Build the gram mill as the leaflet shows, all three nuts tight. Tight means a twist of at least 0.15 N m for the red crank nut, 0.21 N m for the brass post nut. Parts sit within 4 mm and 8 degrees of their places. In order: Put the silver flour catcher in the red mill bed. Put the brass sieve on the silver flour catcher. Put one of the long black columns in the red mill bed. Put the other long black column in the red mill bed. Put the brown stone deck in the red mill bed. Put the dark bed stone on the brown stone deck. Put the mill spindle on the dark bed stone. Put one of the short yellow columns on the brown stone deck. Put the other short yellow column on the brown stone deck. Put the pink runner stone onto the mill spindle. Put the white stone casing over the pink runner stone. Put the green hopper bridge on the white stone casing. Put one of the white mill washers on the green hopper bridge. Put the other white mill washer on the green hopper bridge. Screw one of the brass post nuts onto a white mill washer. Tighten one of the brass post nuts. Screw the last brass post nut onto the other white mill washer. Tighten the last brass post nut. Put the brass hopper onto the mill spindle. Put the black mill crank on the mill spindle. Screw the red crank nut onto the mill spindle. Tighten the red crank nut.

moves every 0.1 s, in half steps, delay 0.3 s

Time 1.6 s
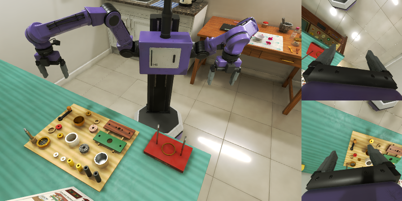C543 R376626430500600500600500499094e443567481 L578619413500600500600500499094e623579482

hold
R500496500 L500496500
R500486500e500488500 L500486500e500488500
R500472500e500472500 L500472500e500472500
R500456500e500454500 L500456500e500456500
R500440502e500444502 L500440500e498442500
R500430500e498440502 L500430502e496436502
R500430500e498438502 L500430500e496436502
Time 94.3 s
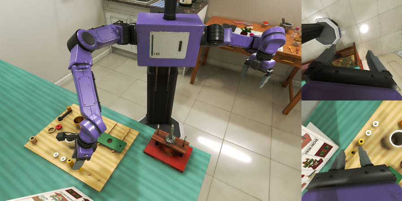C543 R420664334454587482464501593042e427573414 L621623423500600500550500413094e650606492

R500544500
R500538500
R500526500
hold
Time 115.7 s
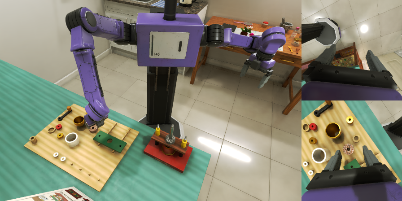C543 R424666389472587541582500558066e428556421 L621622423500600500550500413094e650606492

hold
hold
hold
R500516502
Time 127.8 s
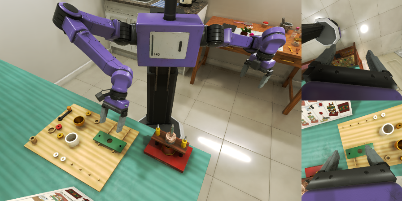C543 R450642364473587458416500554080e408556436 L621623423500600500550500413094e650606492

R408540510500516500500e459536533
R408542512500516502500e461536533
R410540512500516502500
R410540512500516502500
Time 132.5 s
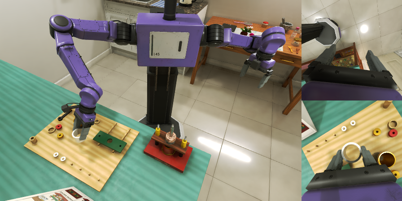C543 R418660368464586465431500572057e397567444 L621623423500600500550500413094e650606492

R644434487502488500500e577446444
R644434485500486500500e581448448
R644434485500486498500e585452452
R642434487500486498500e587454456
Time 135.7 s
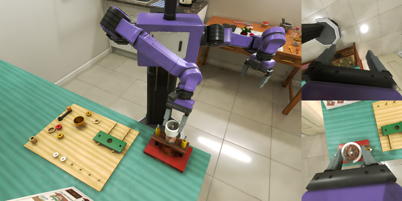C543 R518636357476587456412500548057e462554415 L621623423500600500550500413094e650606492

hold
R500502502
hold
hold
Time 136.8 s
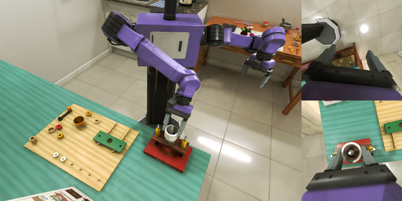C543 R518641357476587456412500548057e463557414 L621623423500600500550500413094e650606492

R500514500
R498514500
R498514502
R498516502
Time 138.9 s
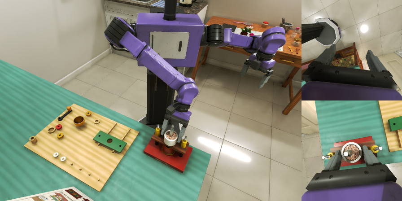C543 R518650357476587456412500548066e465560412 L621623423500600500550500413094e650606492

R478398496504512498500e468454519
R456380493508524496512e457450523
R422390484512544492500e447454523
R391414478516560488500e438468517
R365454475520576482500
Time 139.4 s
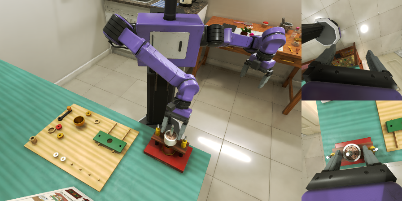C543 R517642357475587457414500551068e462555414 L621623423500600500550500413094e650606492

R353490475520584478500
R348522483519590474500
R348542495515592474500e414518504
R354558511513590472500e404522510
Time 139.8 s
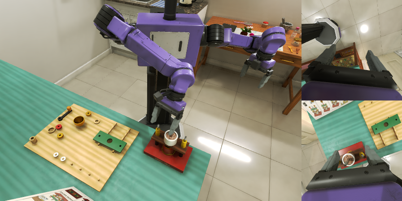C543 R502629354471591472432501573078e452551416 L621623423500600500550500413094e650606492

R361572525509586472500e396524516
R371582541505582472500e393522526
R379588549503578474500e393524532
R387592555499574476500e397526538
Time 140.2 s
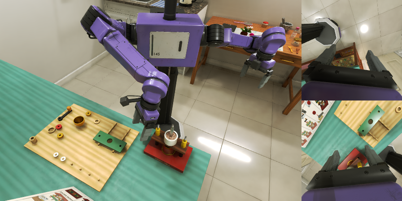C543 R480635353476597492472501596078e439554418 L621623423500600500550500413094e650606492

R397596556497570476500
R407596554498564478500
R417594550496556480500
R435588539496544486500
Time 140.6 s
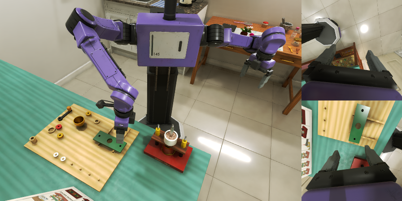C543 R461648360488599501512501599078e423558423 L621623423500600500550500413094e650606492

R453580529496530490500
R472556517498518494500
hold
hold
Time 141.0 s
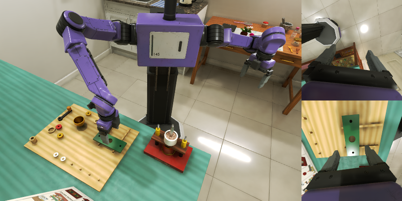C543 R449662367498600500539500592078e413562427 L621622423500600500550500413094e650606492

hold
hold
hold
R500516500e500512494
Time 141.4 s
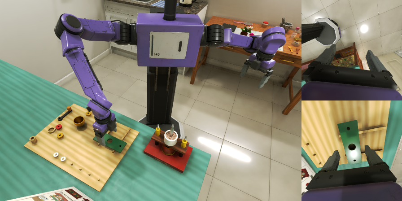C543 R447667368500600500545500590078e412564428 L621623423500600500550500413094e650606492

R500532502e500520490
R500546502
R500548502
R500546502
R502538502
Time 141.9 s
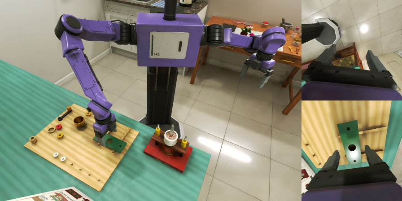C543 R447670368500600500545500589078e412566427 L621623423500600500550500413094e650606492

R500526500
hold
hold
R500502500
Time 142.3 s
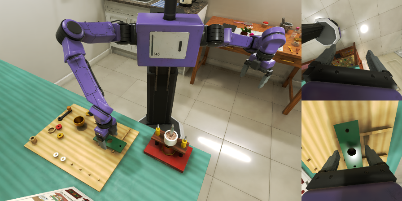C543 R447676369500600500545500590078e413568425 L621623423500600500550500413094e650606492

hold
R500500500500502500460
R500500500500502500460
R500500500500500500460
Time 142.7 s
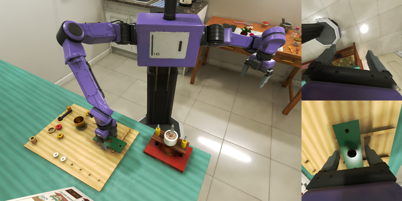C543 R447678368500600500545500590078e413569424 L621623423500600500550500413094e650606492

R500500500500500500490
R500500500500500500490
R500500500500500500490
hold
hold
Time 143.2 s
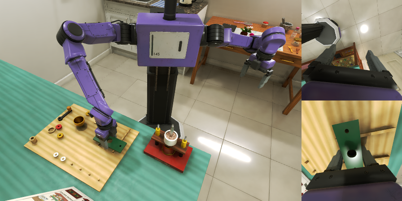C543 R447678368500600500545500589057e413569424 L621623423500600500550500413094e650606492

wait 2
R500478500
R502452500
R518418498e496460520
R536394497e504450520
R560380493e516446514
R576376490e530442507
R588376488502502500500e542442499
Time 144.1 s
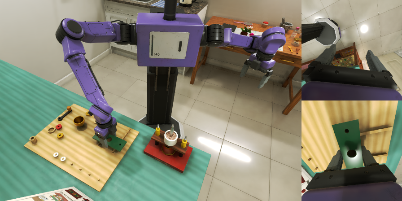C543 R448671368500600499545500589057e413564426 L621623423500600500550500413094e650606492

R596380488e552444495
R602384486e558446493
R606388486e564452491
R612396486500502500500e572456486
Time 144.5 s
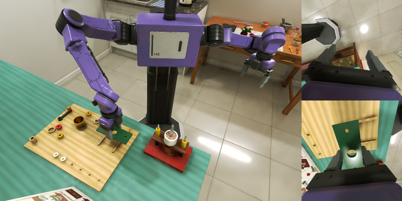C543 R458653367500600500545500589057e418556427 L621623423500600500550500413094e650606492

R618402483e580462484
R626416483e590470478
R634430481e597478474
R642448481500502500500e605490470
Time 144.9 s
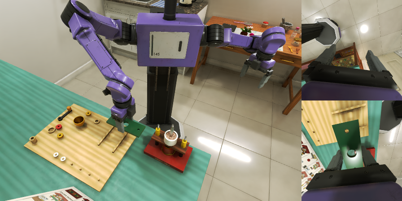C543 R474636365500600500546500589057e428549426 L621623423500600500550500413094e650606492

R646466481e611502468
R646484481e613516467
R638498481
R616512485500502498500
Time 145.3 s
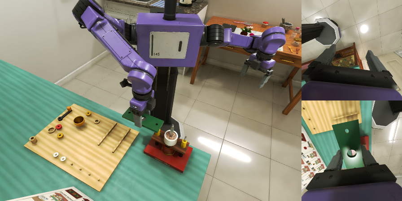C543 R493626362500600500547500588057e443546421 L621622423500600500550500413094e650606492

R588522488
R554522493
hold
R510506498
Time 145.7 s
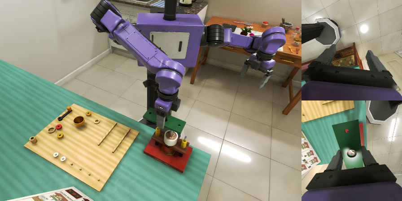C543 R513625359499600501548500588057e458550417 L621623423500600500550500413094e650606492

hold
hold
hold
R500514500
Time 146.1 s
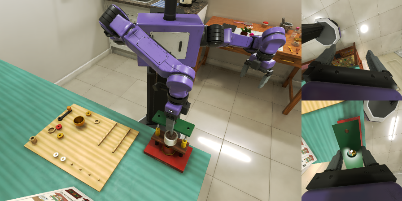C543 R518628358500600500548500588057e461552416 L621623423500600500550500413094e650606492

R498528500
R498544502
R498552500
R498548500
R500540500
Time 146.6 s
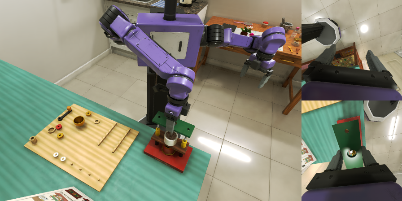C543 R518631358500600500548500588057e461553416 L621623423500600500550500413094e650606492

R500526500
hold
hold
hold
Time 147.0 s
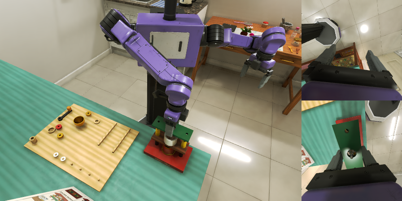C543 R518637358500600500548500588057e462555414 L621623423500600500550500413094e650606492

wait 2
R500502502
R500504502
R500508502
R498510500
R498514500
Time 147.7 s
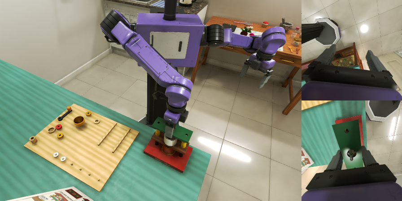C543 R518638358500600500548500588057e462555414 L621623423500600500550500413094e650606492

R498514500
R500516500
R500516500
R500516500
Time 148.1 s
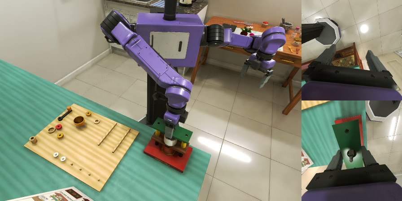C543 R518640358500600500548500588057e462556414 L621623423500600500550500413094e650606492

R500516500e498510494
R500514500e496510494
R500514500
R500514500
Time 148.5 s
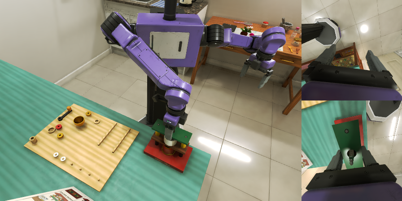C543 R518642358500600500548500588057e462557413 L621623423500600500550500413094e650606492

R500516500
R500516500
R500514500
R500510500
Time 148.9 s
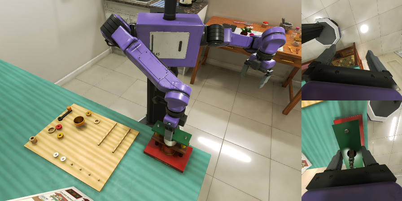C543 R518644358500600500548500588057e462559413 L621623423500600500550500413094e650606492

R500506500498500500513
hold
hold
hold
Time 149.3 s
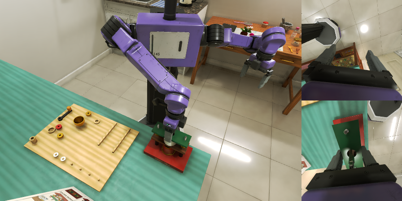C543 R518647358500600500548500588058e462559412 L621623423500600500550500413094e650606492

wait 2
R500488500
R500474500
R500454500
R494440500
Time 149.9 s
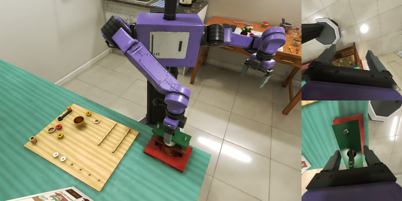C543 R518647358500600500548500588070e462559412 L621623423500600500550500413094e650606492

R468434499502498502500
R434438495502494504500
R404458492504492506500e436480511
R386482489504490506473
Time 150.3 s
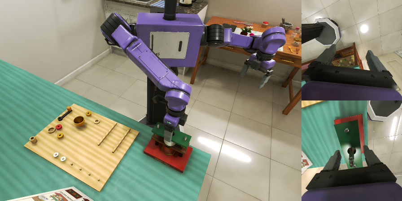C543 R518641358500600499548500588070e461555414 L621623423500600500550500413094e650606492

R382504489504490508500
R384518489504492508500
R390524490504492508500
R396528492504492508500
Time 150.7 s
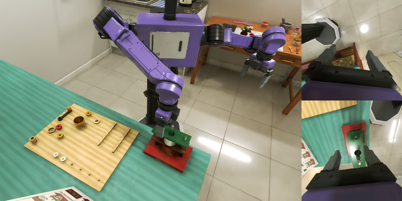C543 R505634357498600501545500589056e451553416 L621623423500600500550500413094e650606492

R398530492504492506500e444514503
R400530492504492506500e446518503
R402532490502492506500
R404530490502492506500
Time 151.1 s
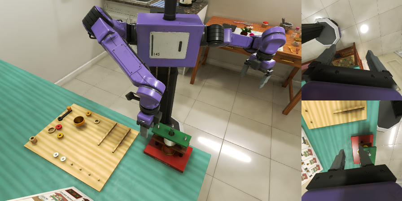C543 R489638355494600502541500591043e443554417 L621623423500600500550500413094e650606492

R406530490502492506500
R406530492502492506500
R406530492502492508500
R406530492502492508500e458522507
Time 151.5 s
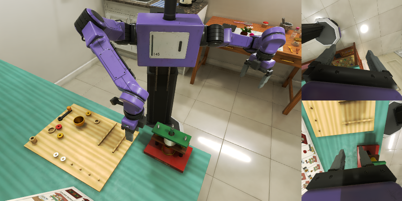C543 R474642354491600504537500593043e436556417 L621623423500600500550500413094e650606492

R404530492502492508500
R404530490502492506500
R404530490502492506500
R404532490502494506500
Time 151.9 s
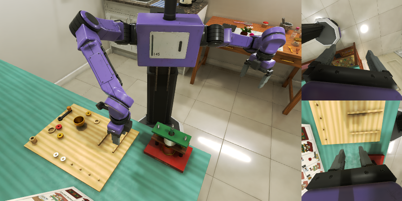C543 R460647353488599504533500594043e430559418 L621623423500600500550500413094e650606492

R406530492502494506500
R406530492500494506500
R406530492500492506500
R404530492500492506500
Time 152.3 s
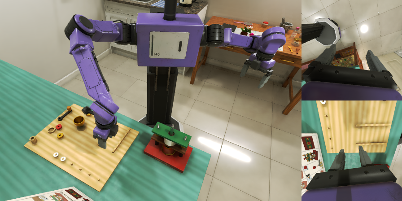C543 R446651351485599505529500596043e425563419 L621623423500600500550500413094e650606492

R404530490500492508500e472532505
R404530490502492508500
R404532490502492508500
R406530490502492506500
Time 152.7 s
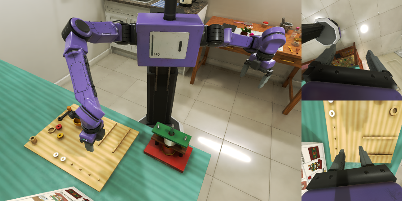C543 R434655350482598505526500596043e422565420 L621623423500600500550500413094e650606492

R406530490500492506500
R406530492500492506500
R406530492500492506500
R406530492500492508500
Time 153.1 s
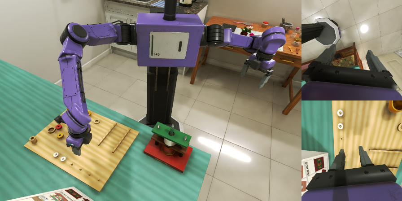C543 R418660348478597505522500598043e418571420 L621623423500600500550500413094e650606492

R412528490
R422524492500494506500
R446516495
hold
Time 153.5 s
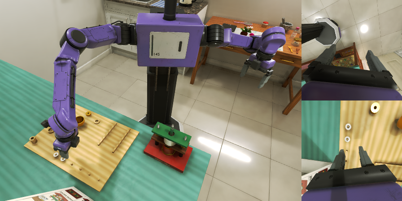C543 R404665347475597505518500598043e416576420 L621622423500600500550500413094e650606492

hold
hold
hold
hold
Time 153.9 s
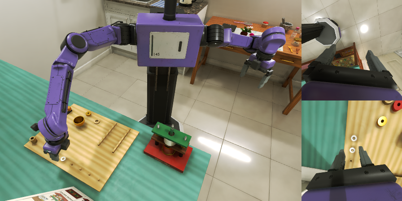C543 R396667346473596504516500599043e416579420 L621622423500600500550500413094e650606492

R500516500
R500532500
R500544500e504532492
R500548500
R500544500
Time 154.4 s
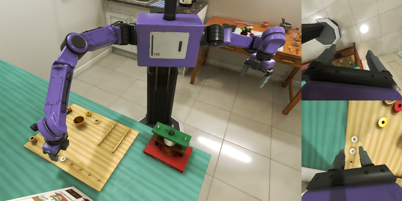C543 R396668346473596504516500599043e416579420 L621623423500600500550500413094e650606492

R498538500
R500526500
R500514500
hold
